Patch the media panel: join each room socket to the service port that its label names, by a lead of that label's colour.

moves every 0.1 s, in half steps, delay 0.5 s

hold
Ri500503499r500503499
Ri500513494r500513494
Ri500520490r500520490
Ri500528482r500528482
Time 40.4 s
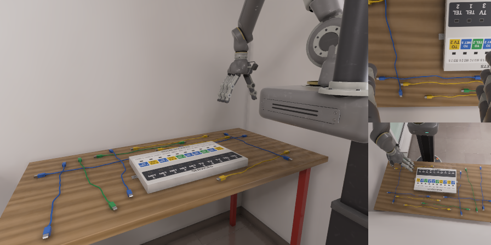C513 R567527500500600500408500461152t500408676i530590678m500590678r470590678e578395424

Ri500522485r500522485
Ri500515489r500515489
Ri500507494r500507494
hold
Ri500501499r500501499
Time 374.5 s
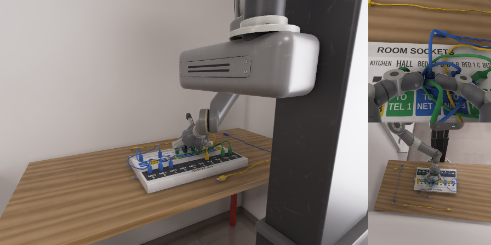C513 R502582481470561573591496541015t500479657i530618663m500517658r470618663e581467463

R506432508509490506500
R506412528519482509500
R505420554525474507500
R499438573530466503500
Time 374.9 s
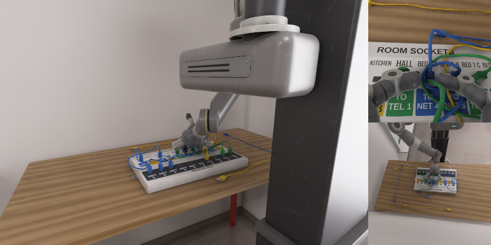C513 R503581480470561573591496541021t500477658i530624657m500521660r470624657e581466463

R495458581530464500500e486442498
R497472580526462498500e474454502
R498482574522460496500
R500488570518460491500
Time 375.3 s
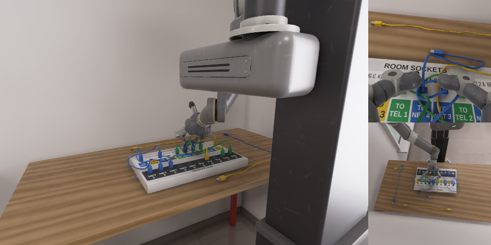C513 R503563488455548575584493554021t500476658i530624657m500521660r470624657e586451460

R498492564514460489500
R497496557510460487500
R497502550507460482500
R498506544502460479500
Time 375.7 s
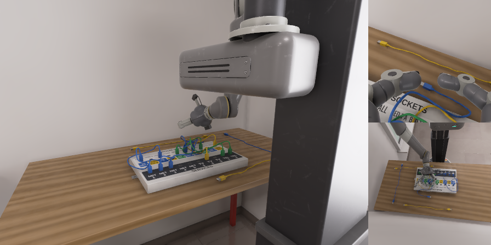C513 R502557503437536569567481572021t500476658i530624657m500521660r470624657e581440460

R497512537498460477500
R497516530495462474500
R498526521492462469500
R498536514487462465500
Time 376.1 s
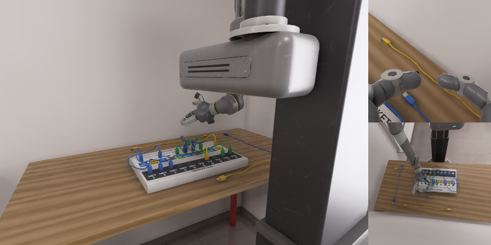C513 R501557517421540547536467587021t500476658i530624657m500521660r470624657e574435462

R496556505483462460500
R498574497482462459500
R497586492484468465500
R498586491487476472500
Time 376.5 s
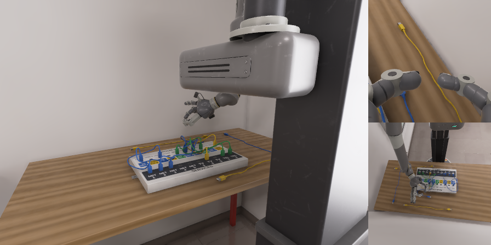C513 R501561522420555525506467594021t500476658i530624657m500521660r470624657e560433464

R500566493491484482500
R499540498497490490500
R499518498
hold
